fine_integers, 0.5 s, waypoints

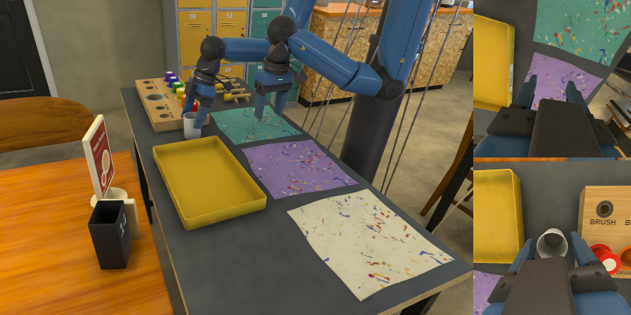R 560 12 62, 32 11 -94, 35 -94 0, 74. L 351 132 129, 4 -3 -100, -96 -26 -3, 60. Base. Camera 663 914 509, -23 -81 -54, -97 24 5
56050,1201,6160,-29916,-5352,-5227,7354,35137,13240,12906,-24923,19090,-735,5983,0,0,0

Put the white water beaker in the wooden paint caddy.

56072,1186,6136,-29913,-5350,-5229,6954,35153,13209,12939,-24922,19088,-735,5983,0,4,1
